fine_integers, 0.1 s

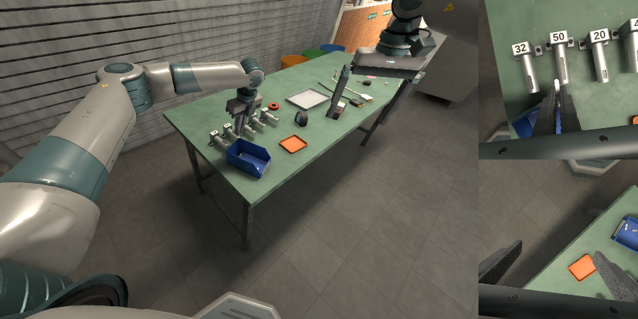R 657 -191 277, 0 0 -100, 0 100 0, 128. L 733 180 100, 15 19 -97, 79 -62 0, 7. Camera 135 20 564, 67 18 -72, 25 -97 0
65734,-19139,27669,-7,-31396,14,12800,73284,18020,9953,-27114,-13164,-3307,698

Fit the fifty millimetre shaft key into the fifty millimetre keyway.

65738,-19157,27654,-7,-31406,18,12800,73591,18230,9850,-27148,-13182,-3156,0
